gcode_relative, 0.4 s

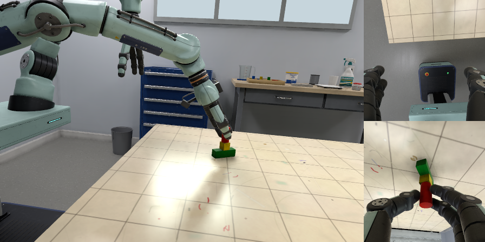R 889 -13 837, 51 9 -86, -17 98 0, 16, tips 0 -19 176, 15 20 178, -15 19 178. L 512 146 999, 0 0 -100, 0 -100 0, 152, tips 0 92 177, 15 -91 178, -15 -91 178. Camera 850 -787 1048, -13 96 -24, 99 15 6

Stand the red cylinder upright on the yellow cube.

T1 G91 G1 X0.0 Y0.0 Z0.0 A0.0 B0.0 C0.0 S19.4
T1 M100 (thumb) 0.0 -4.9 1.0
T1 M100 (index) 0.0 4.5 0.7
T1 M100 (middle) 0.0 3.9 0.8
